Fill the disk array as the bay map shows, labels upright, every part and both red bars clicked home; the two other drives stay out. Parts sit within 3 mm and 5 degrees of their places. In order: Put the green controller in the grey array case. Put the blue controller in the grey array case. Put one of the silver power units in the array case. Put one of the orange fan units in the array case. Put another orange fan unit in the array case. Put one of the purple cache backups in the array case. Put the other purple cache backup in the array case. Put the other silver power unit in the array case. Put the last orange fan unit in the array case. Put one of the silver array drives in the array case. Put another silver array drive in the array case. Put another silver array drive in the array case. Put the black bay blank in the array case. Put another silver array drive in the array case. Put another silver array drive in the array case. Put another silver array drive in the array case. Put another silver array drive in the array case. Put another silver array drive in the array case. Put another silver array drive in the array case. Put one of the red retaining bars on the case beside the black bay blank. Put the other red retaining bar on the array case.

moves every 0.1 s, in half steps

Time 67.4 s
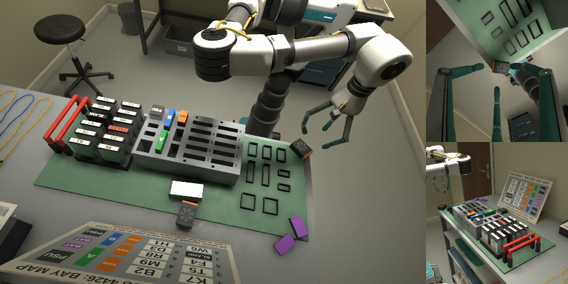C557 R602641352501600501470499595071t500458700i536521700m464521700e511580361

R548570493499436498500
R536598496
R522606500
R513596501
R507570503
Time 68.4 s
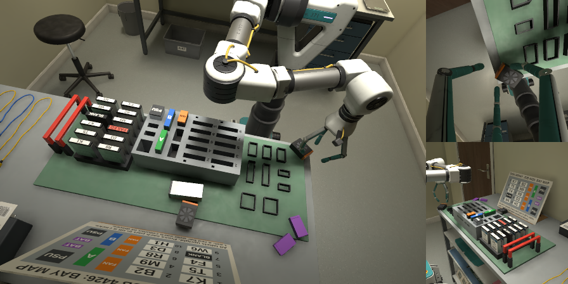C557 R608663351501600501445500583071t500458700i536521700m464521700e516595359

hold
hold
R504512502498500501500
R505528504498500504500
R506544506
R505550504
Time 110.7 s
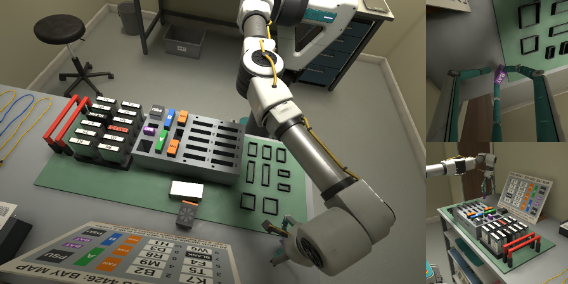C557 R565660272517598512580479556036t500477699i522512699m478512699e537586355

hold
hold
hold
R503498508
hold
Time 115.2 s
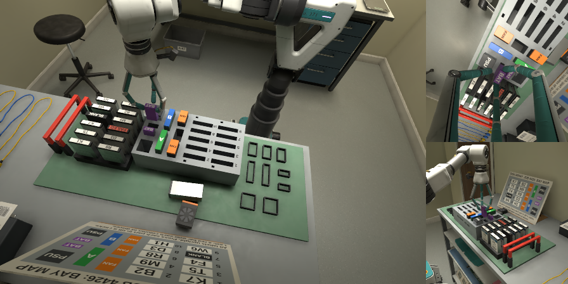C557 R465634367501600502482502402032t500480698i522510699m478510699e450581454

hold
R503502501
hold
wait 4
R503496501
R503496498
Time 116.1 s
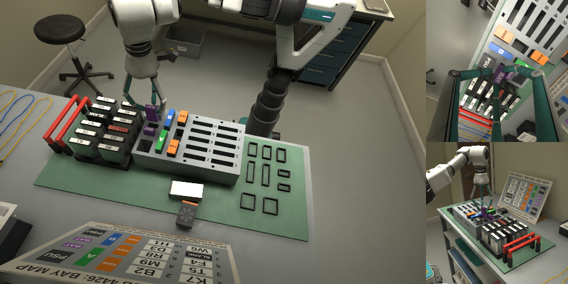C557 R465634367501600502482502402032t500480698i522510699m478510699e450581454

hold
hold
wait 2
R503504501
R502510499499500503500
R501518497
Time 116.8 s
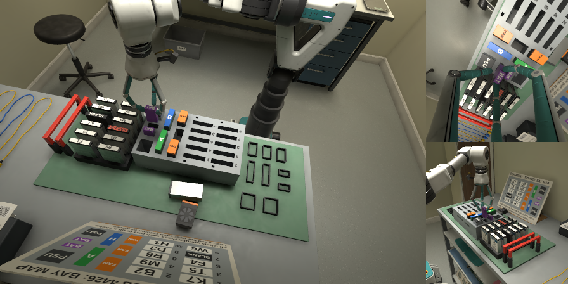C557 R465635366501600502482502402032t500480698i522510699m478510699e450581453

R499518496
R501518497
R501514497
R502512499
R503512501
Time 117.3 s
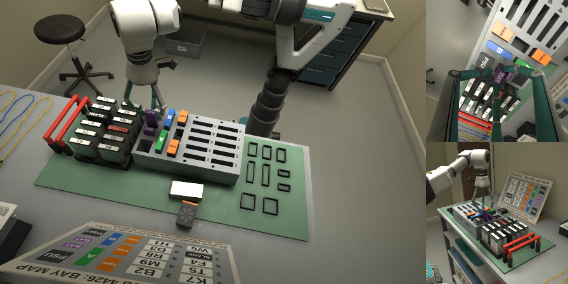C557 R465639365500600502482502402032t500480698i522510699m478510699e450582453

R503512501
R504514502
R503514501
R504514502
R503510501
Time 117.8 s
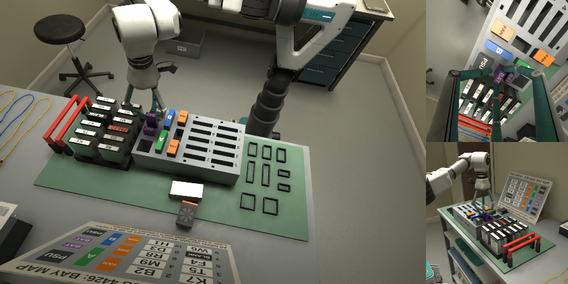C557 R465642365500600502482502402032t500480698i522510699m478510699e450582453

hold
hold
hold
hold
R502506503
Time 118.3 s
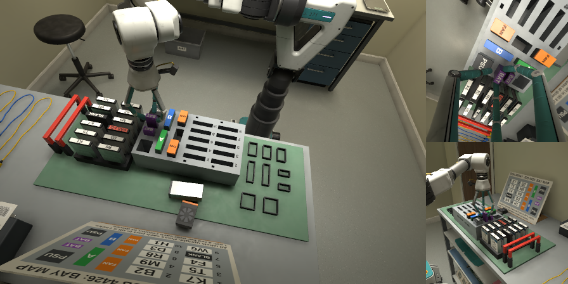C557 R465643365500600502482502402032t500480698i522510699m478510699e450582453

R502512503
R502512503t500498500i496500499m504500499
Rt500494501i500502500m500502500
Rt500492501i502504500m497504500
Ri503504500
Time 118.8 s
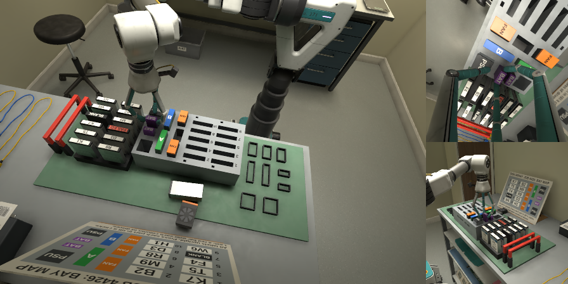C557 R465645365500600502482502402040t500474699i523513699m477513699e450583454

Ri502503500m498503500
Rm499501500
hold
hold
R503488501
R503482501t500502500i498499500m502499500
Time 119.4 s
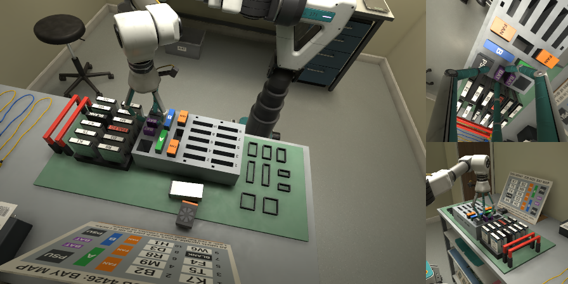C557 R465645365500600502482502402044t500472699i525515699m475514699e450583454

R504480502t500508500i493496500m507496500
R502486503498500501500t500511500i490494500m510494500
R502492503496500501500t500511500i490494500m510494500
R502496503t500501500i498499500m502499500
Rt500504499i494496498m506496498
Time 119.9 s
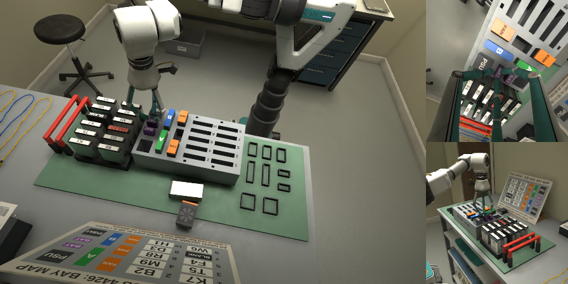C557 R465643365500600501482501402020t500484699i514508699m486508699e450583455

R504498502t500503500i497498500m503498500
R504500502t500503499i496498499m504498499
Rt500503499i496498499m504498499
R502500503t500499500i501500500m499500500
R501502502t500503500i496498499m504497499
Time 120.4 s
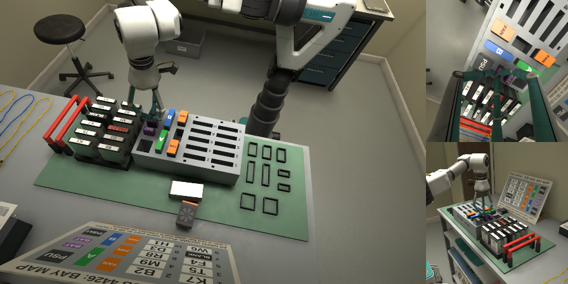C557 R465643365500600500482500402010t500488698i509506698m491506698e450583455

R503504501
R503510501m504498499
R504516502t500498501i503501501m498501501
R504520502i504502502m496503502
R502522503
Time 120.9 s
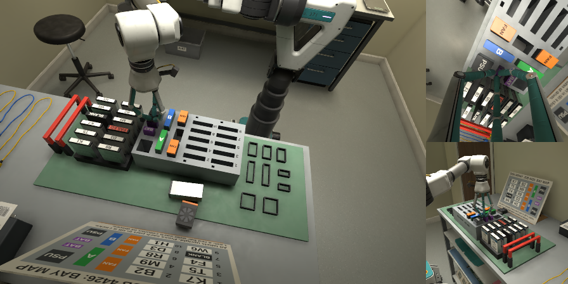C557 R465646365500600500482500402007t500488699i508505698m492504698e450583455

R502524503i503502502m496503502
R501524502
Ri504503503m495504503
Ri505503504m495505504
Ri506504504
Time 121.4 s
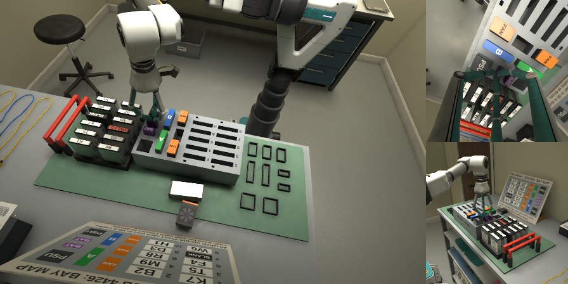C557 R465646365499600499482499402007t500487699i508504697m492503697e450583455

Ri507505505m494506505
Rm493507505
R501520504t500497500i511508505m489510505
R501510504i512508505m488510505
R501498504i514509506m487511506
R501486502i515509506m486511506
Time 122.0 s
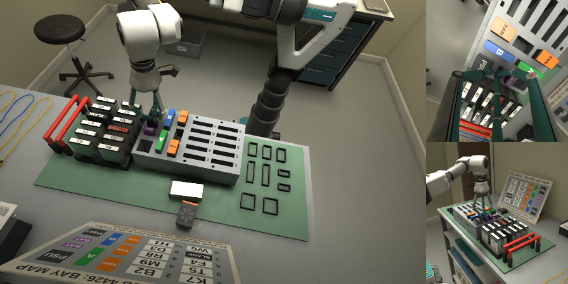C557 R465646366500600500482500402011t500485699i508506698m492506698e450583456

R502476499t500499500i516508505m485510505
R507468493500498500500m487508503
R512462485498492501500t500498500m494503500
R519464474498468501500t500493500i500500497m500498497
R525472462497442502500t500488501i502501497m498499497
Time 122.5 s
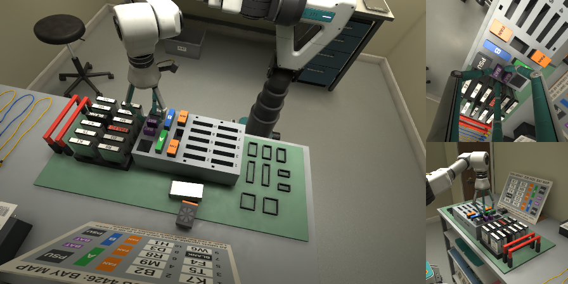C557 R465641364500600500487500401037t500482699i524514702m476515702e450582453

R531484449497418502500t500484500i506504497m494502497
R536492441495404503500t500483500i512506499m488506499
R538496437496396505500t500483500i514508500m486508500
R537496435494392506500t500483500i515509500m485509500
R537496435494392506500t500483500i515509500m484509500
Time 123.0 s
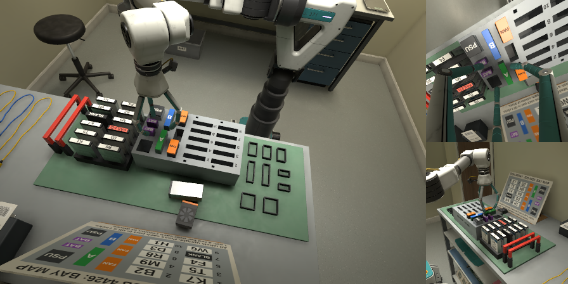C557 R471639352499600497546498411077t500455700i539522700m462522700e450580442

R537496435494392506500t500482500i516509500m484509500
R538498434495392508500t500482500i516509500m484509500
R538498434497392509500t500483500i516509500m485509500
R537498433497392509500t500488500m489506500
R538498434497392509500
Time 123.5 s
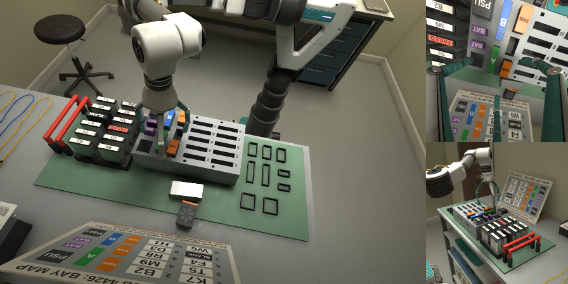C557 R478639339498600493593500464132t500428700i563536700m438536700e452580430

R537498435497392509500
R537498435496392512500
R537496435496392512500
R538498434497392514500
R538498434497392514500e520452451
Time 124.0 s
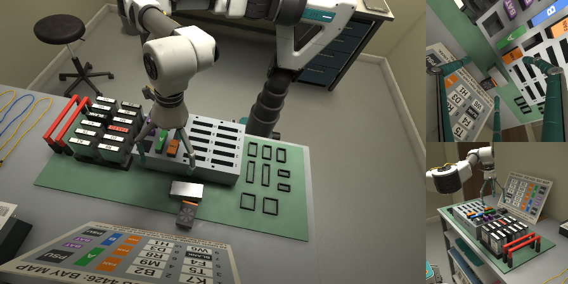C557 R484639325497599489593506535135t500426700i564537700m436537700e455580419

R538498434495392515500e523444451
R534498439496392517500
R532502443496392517500
R528510448498394518500
R527522454496398517500
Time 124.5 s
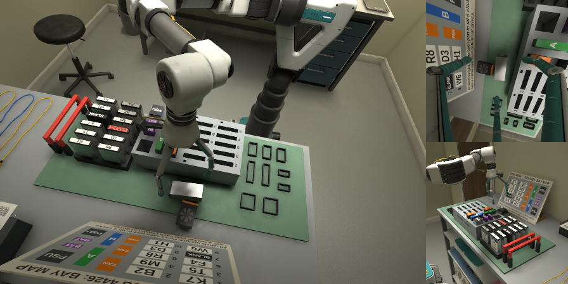C557 R491640313496599486546515588135t500426700i564537700m436537700e460573409

R525544458497422514500
R524566463498448508500e514522470
R516578473
R510576486
R505558497498496501500
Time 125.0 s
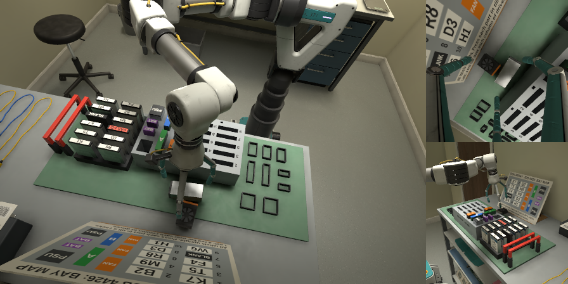C557 R494650306496599484511517598135t500426700i564537700m436537700e463577403

R503538501
hold
hold
hold
hold
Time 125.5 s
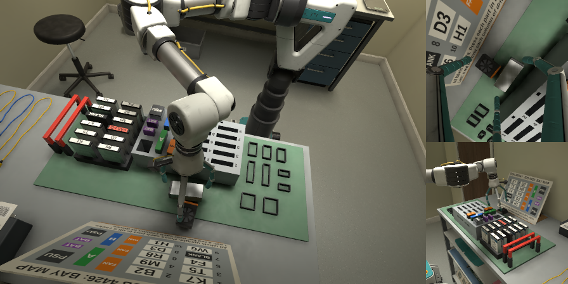C557 R494657305496598483510518598135t500426700i564537700m436537700e463579403

hold
R504516499501498502500
R506534498501496504500
R506546498
R504546499
R503542501
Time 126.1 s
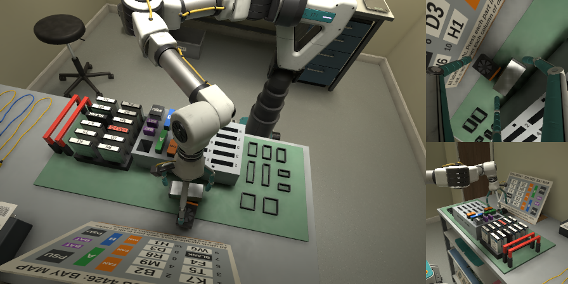C557 R495663305494598483508517598135t500426700i564537700m436537700e463581402

R503540501
R503536501
R503528501t500502500i499499500m501500500
R504518502t500507500i494497500m506497500
Rt500511500i491495500m509495500
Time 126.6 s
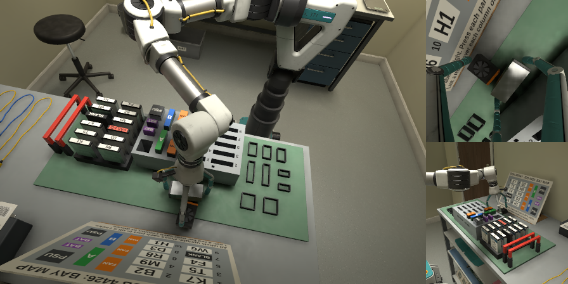C557 R495670305494598483508517598132t500428700i562536700m437536700e463584401

R503502501t500511500i491495500m509495500
Rt500511500i501500500m509495500
Rt500500499i498499500m502499500
Rt500502500i492496500m507496500
Rt500503500i487493500m510495500
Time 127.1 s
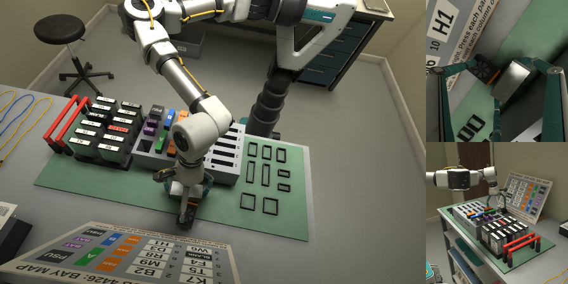C557 R495670305494598483508517598117t500439699i559533700m443532700e464585401

hold
Rt500506500i485493500m513494500
R503494501t500504500
R503486501e502490496
R501474502
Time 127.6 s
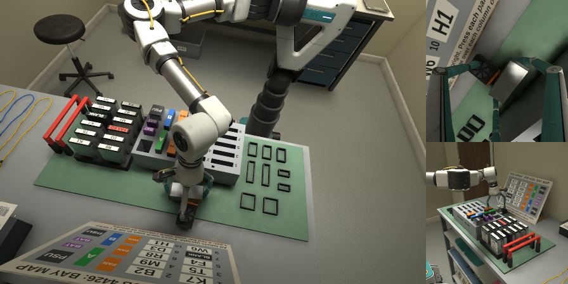C557 R495670305494598483508517598108t500446700i557529699m443529699e463584401

R497464502500496500500
R492462503500490500500
R482468502502480499500
R474478500502470496500
R467488500504462495500
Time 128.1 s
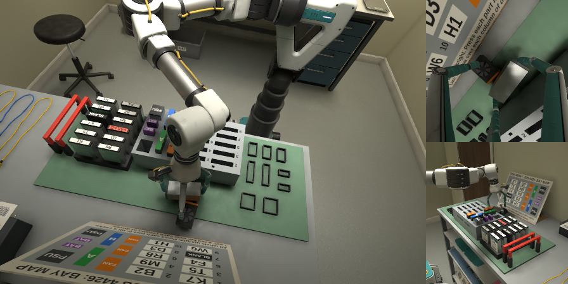C557 R492665305496598483500517599108t500447700i557528699m443528699e463582403

R466496499503460493500
R470506498502466496500
R478516500501476497500
R487526502
R494528502i487497501
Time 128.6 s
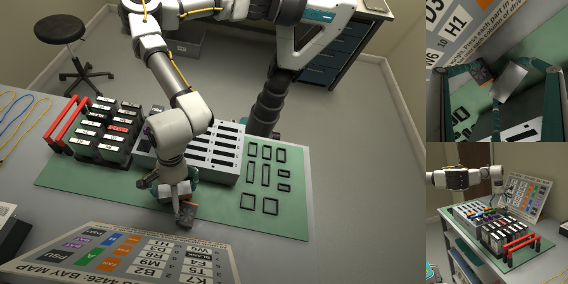C557 R487667304503599484480516597108t500447700i557528699m443528699e462583405

R499522503t500496500i491500501m509500501
Rt500487500i499504500m501504500
Rt500482500i505507500m495507500
Rt500486500i506508500m495507500
Ri506507500m495506500
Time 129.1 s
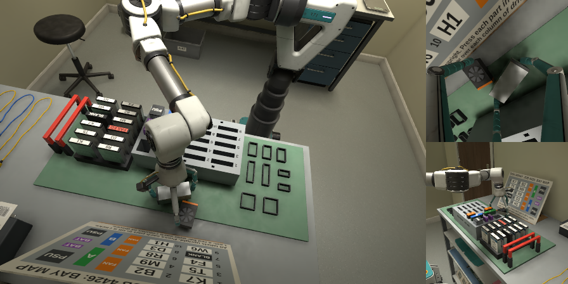C557 R487670304503599484479516596128t500430700i561535700m439535700e462585404

Ri502502500m498502500
hold
Ri499499500
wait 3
R501484502
R501466502t500502500i498498500m502499500
R501442502t500507500i493496500m507496500e500476500
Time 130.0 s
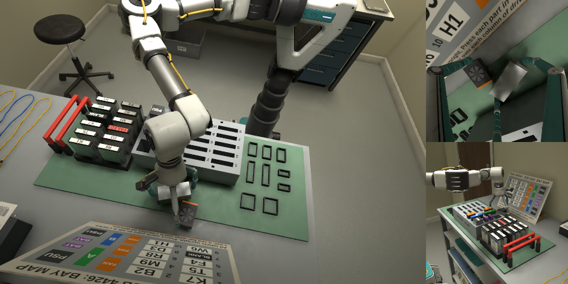C557 R487668304503599484479516596130t500429700i562536700m438536700e462584405

R499424503500502500500t500511500i490494500m510494500
R495432503503518498500t500511500i490494500m510494500
R490452507506540494500t500511500i490494500m498501500
R481474508509568492500t500511500i490494500
R475486509511590491500t500511500i490494500
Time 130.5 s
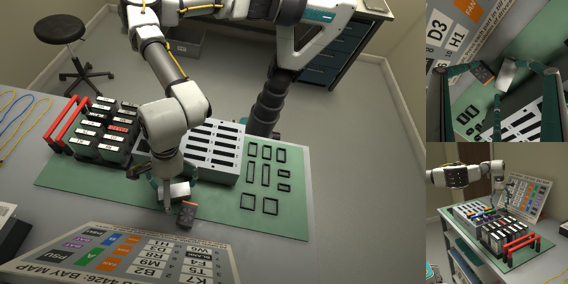C557 R484658305503599486502514599102t500447700i546526700m442534700e462580405

R472492511513604491500t500512500i490494500e507492488
R470494512513610491500t500512500i490494500e507492488
R469496511514614493500t500503499i496498499m506496500e508492487
R470496512513614494500t500506499i491495499m515491500e507498488
R467496512512614497500t500502500i497499500m503498500e508494487
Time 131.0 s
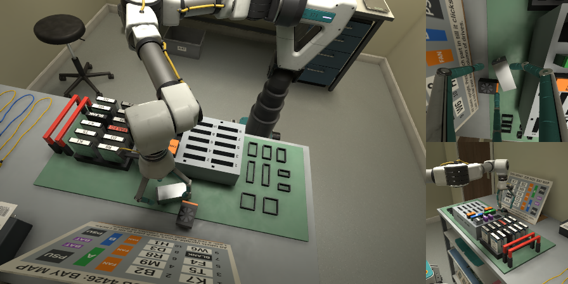C557 R478658308501600494569504572078t500460699i533519699m450529700e463578403

R470496512511610498500m503499500
R472496511510598501500m503498500
R479498509509580499500i501500500m510494500
R487502506506554501500m510494500
R495506503m510494500
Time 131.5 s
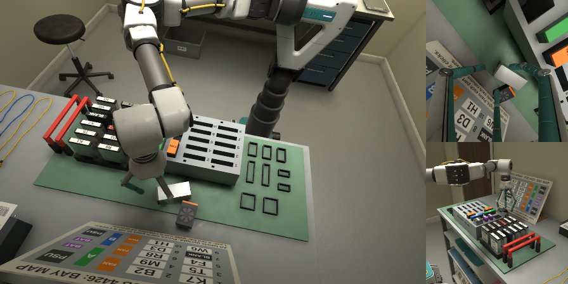C557 R473658309500600500597500524071t500461700i533519699m458524700e464578402

Rt500501500m504498500
Rt500505499i494496499m504498499
Rt500501500i500500501m502499500
Rt500499500i501501500m504497500
Rm504498500
